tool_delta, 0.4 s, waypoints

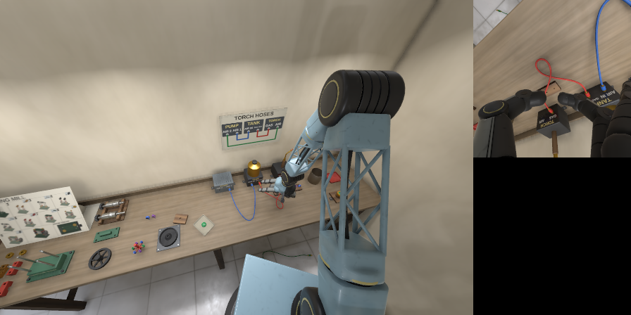R 274 860 541, 3 97 23, -93 -6 37, 19, tips 0 -22 158, 30 125 157, 0 20 160, -30 125 157. Base. Head 15 45. Camera 1814, 0 71 71, 100 0 0

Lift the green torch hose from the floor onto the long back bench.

R501382480501486538501t500500500i500500500m500500500r500500500 B500500500
